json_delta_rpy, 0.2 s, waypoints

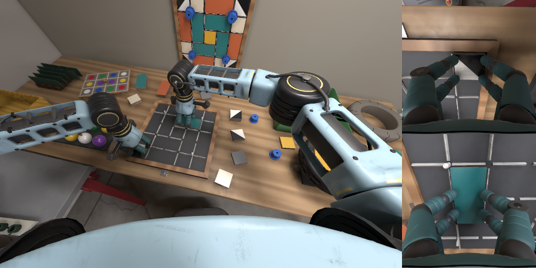R 503 43 36, 0 0 -100, -97 25 0, 33, tips 19 -25 130, 19 24 131, -19 24 130, -19 -24 131. L 370 225 36, 0 -1 -100, 25 97 -1, 33, tips 19 25 131, 19 -24 131, -19 -24 131, -19 25 131. Base. Head -2 58. Camera 123 -1 528, 53 -2 -85, -4 -100 0

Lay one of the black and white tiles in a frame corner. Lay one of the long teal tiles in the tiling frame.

{"right": {"position": {"x": -0.9, "y": 0.1, "z": 10.3}, "rotation": {"roll": -0.1, "pitch": 0.0, "yaw": 0.0}, "grip": 0.39, "thumb": {"thumb_x": 0.0, "thumb_y": -5.3, "thumb_z": 0.9}, "index": {"index_x": 0.0, "index_y": 5.9, "index_z": 0.9}, "middle": {"middle_x": 0.0, "middle_y": 5.6, "middle_z": 1.2}, "ring": {"ring_x": 0.0, "ring_y": -5.8, "ring_z": 0.9}}, "left": {"position": {"x": 0.0, "y": 0.0, "z": 10.3}, "grip": 0.39, "thumb": {"thumb_x": 0.0, "thumb_y": 5.3, "thumb_z": 0.6}, "index": {"index_x": 0.0, "index_y": -5.9, "index_z": 0.9}, "middle": {"middle_x": 0.0, "middle_y": -6.0, "middle_z": 0.0}, "ring": {"ring_x": 0.0, "ring_y": 5.7, "ring_z": 0.9}}}
